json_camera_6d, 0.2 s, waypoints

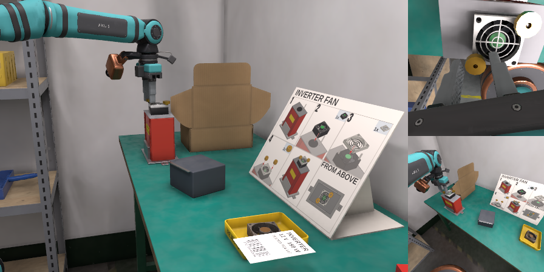R -190 -132 1332, 0 97 25, 55 21 -81, 34. Camera 411, 0 -97 -25
{"arm": {"position": [-0.190, -0.132, 1.332], "rotation": [0.834, -0.137, 0.534, 0.551, 0.213, -0.807], "gripper": 0.034}}

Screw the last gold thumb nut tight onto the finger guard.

{"arm": {"position": [-0.191, -0.132, 1.332], "rotation": [0.824, -0.141, 0.549, 0.567, 0.209, -0.797], "gripper": 0.034}}
